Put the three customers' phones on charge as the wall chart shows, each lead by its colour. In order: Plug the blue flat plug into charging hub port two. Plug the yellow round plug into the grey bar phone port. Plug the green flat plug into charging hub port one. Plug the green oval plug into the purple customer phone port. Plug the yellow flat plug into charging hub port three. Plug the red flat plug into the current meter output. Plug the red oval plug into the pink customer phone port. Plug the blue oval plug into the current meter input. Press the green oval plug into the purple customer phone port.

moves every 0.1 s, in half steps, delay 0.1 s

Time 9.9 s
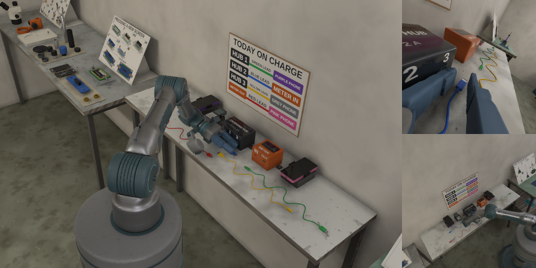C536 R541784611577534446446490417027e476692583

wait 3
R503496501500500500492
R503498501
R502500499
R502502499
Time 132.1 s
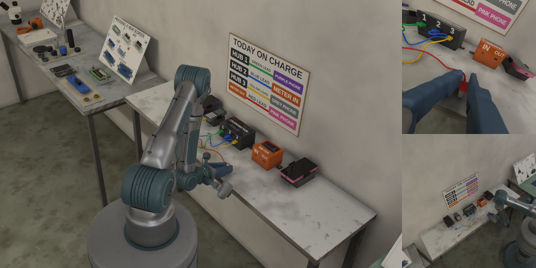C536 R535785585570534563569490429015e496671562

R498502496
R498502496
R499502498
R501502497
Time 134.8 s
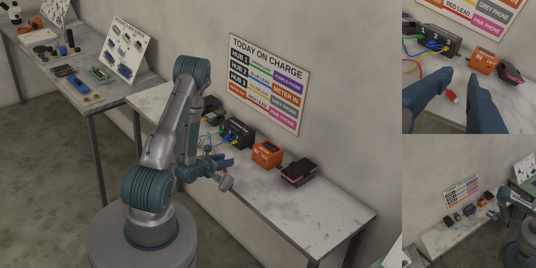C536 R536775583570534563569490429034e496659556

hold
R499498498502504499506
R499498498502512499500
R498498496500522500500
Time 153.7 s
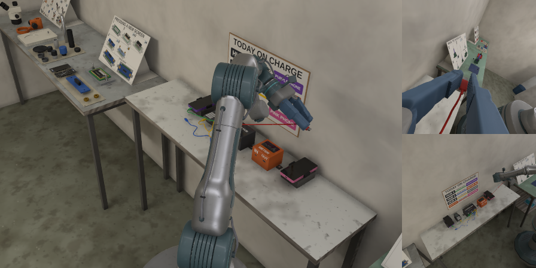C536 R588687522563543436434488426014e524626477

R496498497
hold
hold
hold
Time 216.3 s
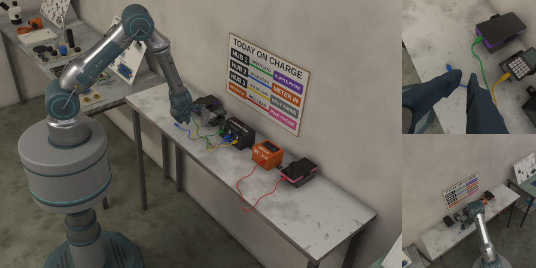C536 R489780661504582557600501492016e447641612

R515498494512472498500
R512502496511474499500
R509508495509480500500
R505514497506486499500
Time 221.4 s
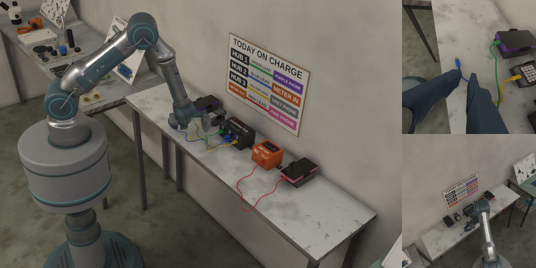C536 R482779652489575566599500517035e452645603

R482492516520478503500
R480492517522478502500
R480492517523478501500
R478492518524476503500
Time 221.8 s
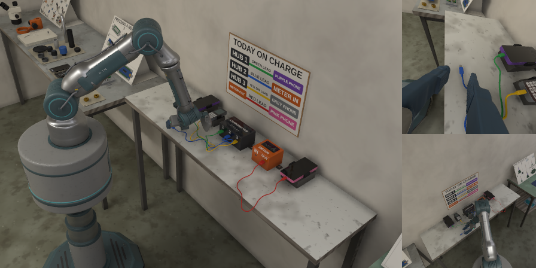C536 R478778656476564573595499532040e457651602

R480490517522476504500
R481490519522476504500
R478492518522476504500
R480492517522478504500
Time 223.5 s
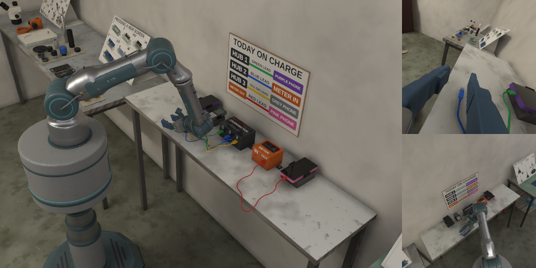C536 R470779664445535576578488562024e466671607

R501522506
R499514503
R501506502
hold
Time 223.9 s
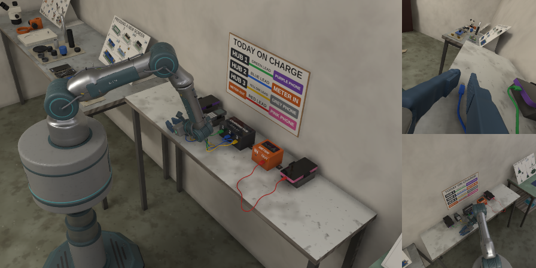C536 R470783665445535576578488562019e467674608

hold
hold
R497500499499502498500
R497502499
R497502499502502499500
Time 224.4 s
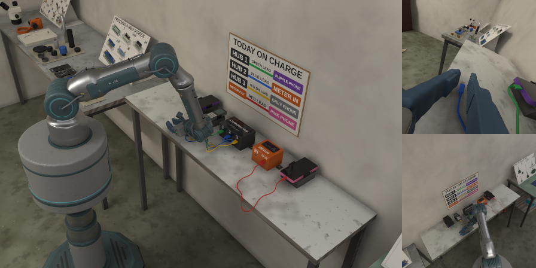C536 R471784665446536576578488561019e467674608

R497502499
R497502499
R498502501
R498502501
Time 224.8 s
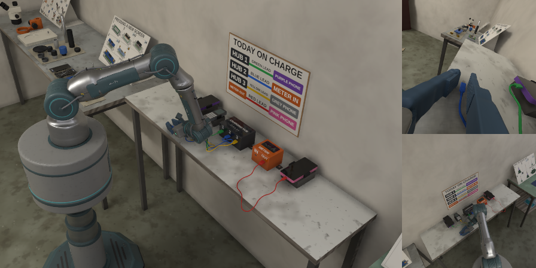C536 R471785665446535577579487561019e468675608

R498502501
R497502499
R497502499
R498502501
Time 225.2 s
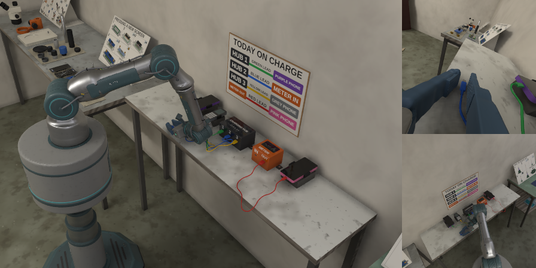C536 R470786665446535577579487561019e468676608

hold
R498498501
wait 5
R496498500499500498495
R493498499499500498491
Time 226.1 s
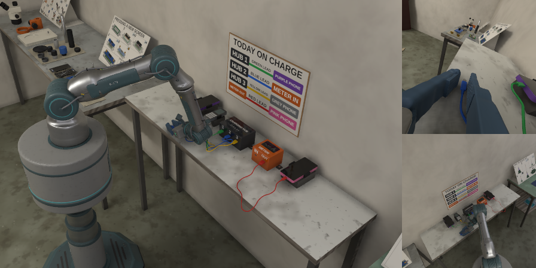C536 R470786665447536577578487561019e468676608

R494500501
R496504500
hold
hold
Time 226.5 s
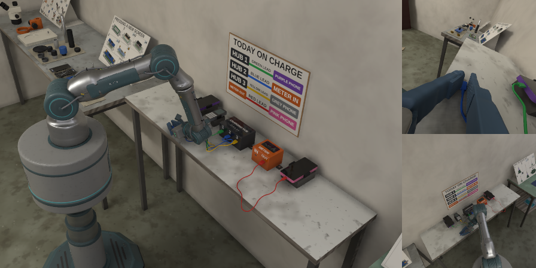C536 R470786665447536577578487561011e468676608

R496502500500500500494
hold
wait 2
R498500501
R498494501
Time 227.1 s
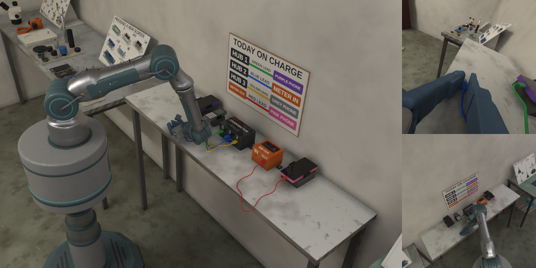C536 R470786665447536577578487561010e468676608

R498486501
R497470499
R496454500
R496450500
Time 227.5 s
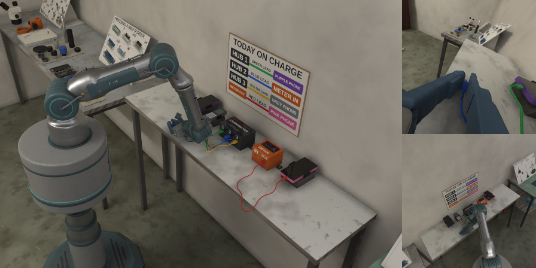C536 R470782665447536577579487560010e466671607

R498456501
R498474501
hold
hold
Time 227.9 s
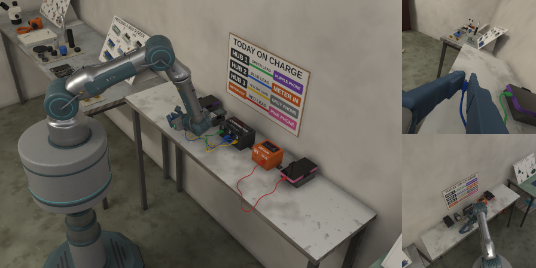C536 R470775665447536577578487561010e464666607

hold
hold
hold
R500498496500504500500
R503498492500508500500
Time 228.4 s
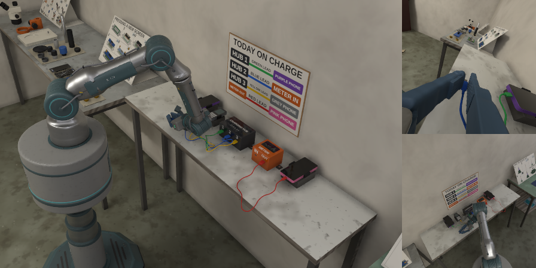C536 R470775665447536577579487560010e464666607

R506496486500516500500
R509496479500522500500
R513496473500528500500
R515498469500532500500
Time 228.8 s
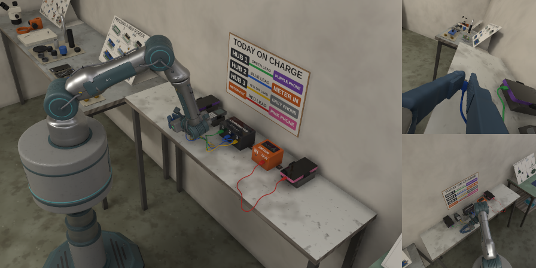C536 R472775661458535583586487549010e464664601

R517498468500532500500
R517498468500532500500
R517498468498534501500
R516496467498534501500
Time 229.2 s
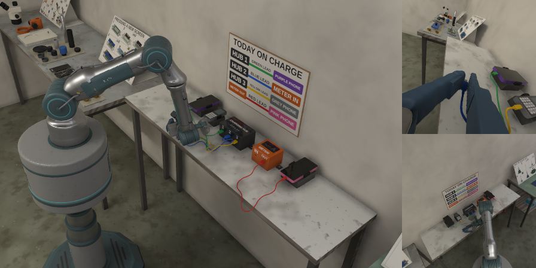C536 R476775655479535591596487527010e463661593

R516496467500534500500
R516498467500532500500
R520498465500532500500
R524498460500532500500
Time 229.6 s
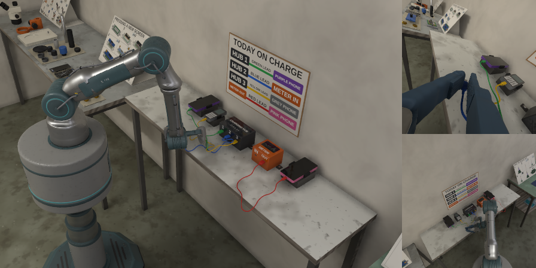C536 R481775647502535594599488502010e462659586

R533498451500530500500
R540496443500528500500
R548496436500524500500
R554498431500522500500
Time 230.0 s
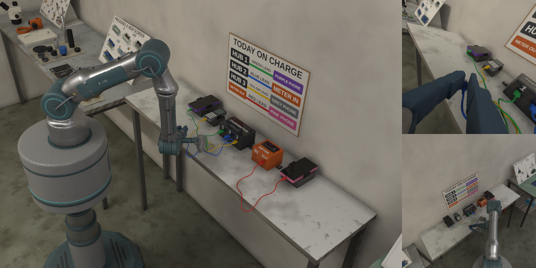C536 R489775636523535591597488480010e461658577

R558498429500522500500
R558498429500524500500
R558498429500524500500
R557498427499524498500
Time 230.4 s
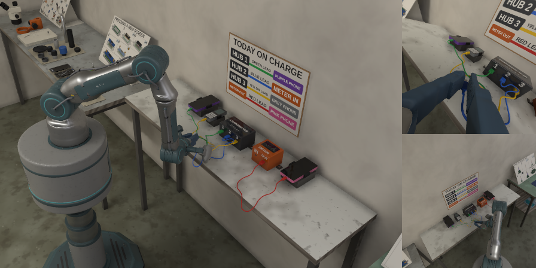C536 R503775621537534586593489464010e460660568

R557498427497524499500
R555498428498524501500
R556498430500524500500
R559498435499522498500
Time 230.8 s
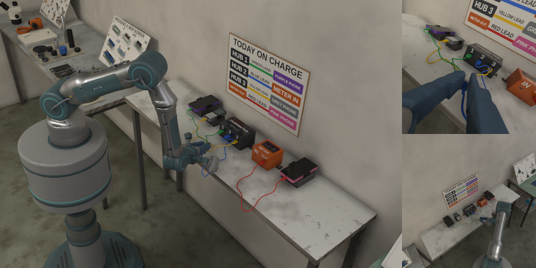C536 R516775605551535578585489449010e458661561

R563498444501522497500
R564498455501522497500
R567500465501522497500
R569500473502522495500
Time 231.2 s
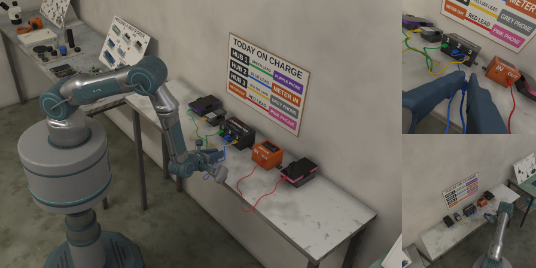C536 R530775594563533570576488436010e460664559

R570502479502522495500
R568502480503520496500
R563500483503518496500
R552498484501516497500
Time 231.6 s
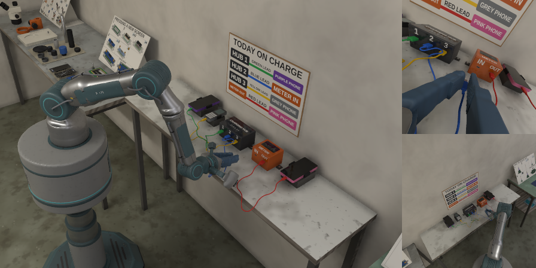C536 R546776589574530561566488426010e463670561

R536498490501512497500
R520498496499508498500
R509498500499504498500
hold
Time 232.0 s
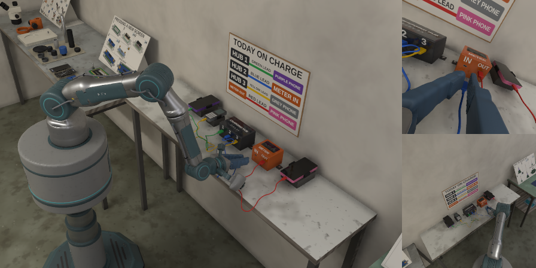C536 R554776587579529555560487421010e464671563

hold
hold
hold
R500498504
R504498512
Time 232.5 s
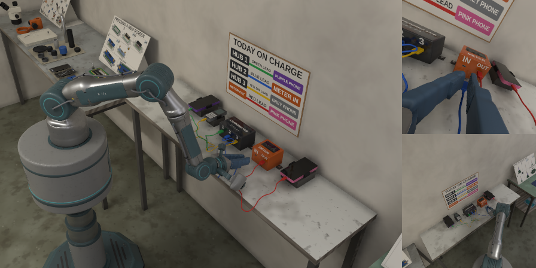C536 R554776588579529555560487421010e464672563

R511498521
R517496527501498497500
R520496530
R521496527
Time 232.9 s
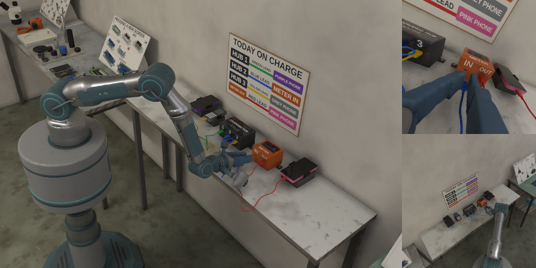C536 R558776593578528556560487421010e466673566

R518498522
R514498518
R508496511
R505496506
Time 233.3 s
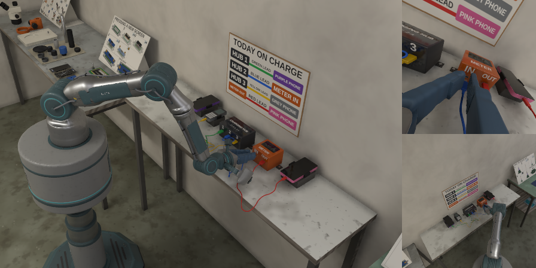C536 R561777597578528556560487421010e467674569

hold
hold
hold
R499496503
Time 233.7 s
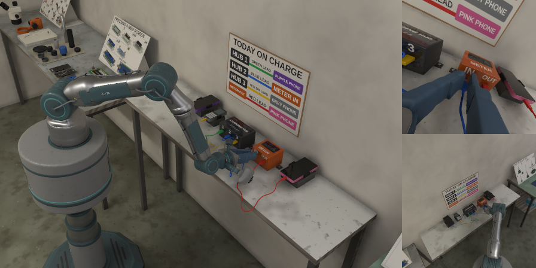C536 R562777597578527556560487421010e467675570

R503496505
R504496507
R503496505
R503496505
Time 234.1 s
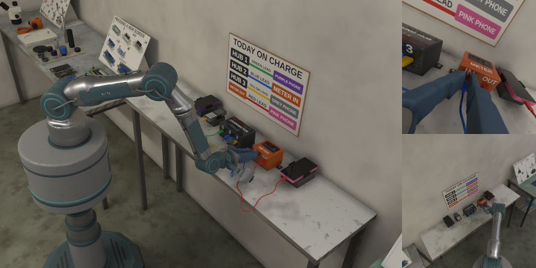C536 R563776598578528556560487421010e467675570

R504496507
hold
R503496505
hold
R503496505
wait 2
R503496505504500495500
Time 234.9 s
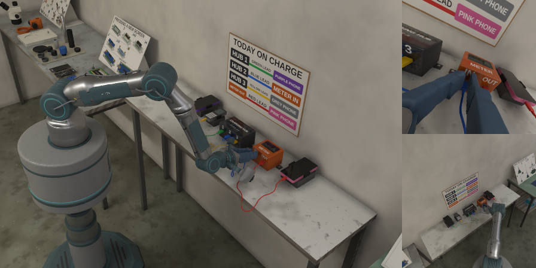C536 R563776598578528555560487421010e467675571

R503494505506500490500
R502492504507500487500
R502490504509500486500
R502488504509500486500
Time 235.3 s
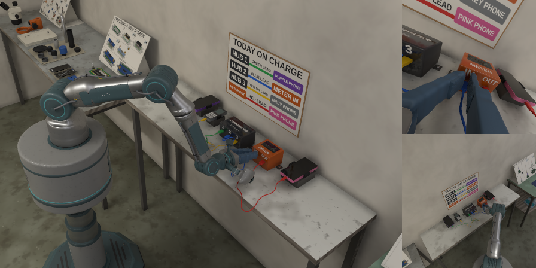C536 R563776598580521556560487421010e468679570

R502488504509500486500
R502488504508500489500
hold
hold
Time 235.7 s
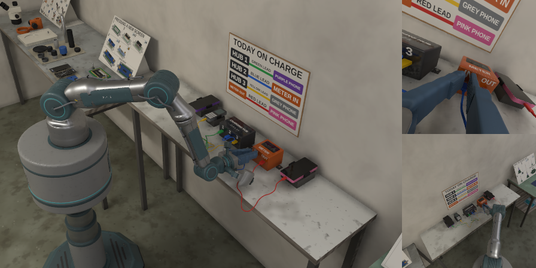C536 R563775598581512557559488420010e469682569

R503494505
R505494506
R509494509
R509494509
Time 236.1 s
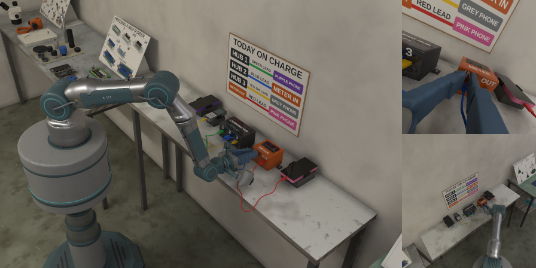C536 R563775598581512557559488420010e469682569

R510494511
hold
R510494511
R510494511
